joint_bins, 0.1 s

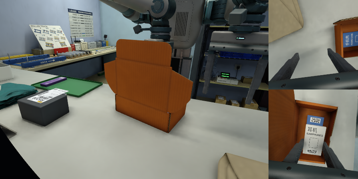R joints 102 9 -110 95 -80 71 5, 574 40 119, 0 1 -100, -97 23 0, 60. L joints 101 43 -107 100 97 -79 42, 623 257 146, 0 0 -100, -23 -97 0, 96. Torso joints 695. Base. Camera 1093 171 311, -86 -36 -37, -40 92 2

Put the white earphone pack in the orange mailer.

122 127 125 126 123 124 129 99 128 128 128 128 128 128 128 192 128 128 128 128
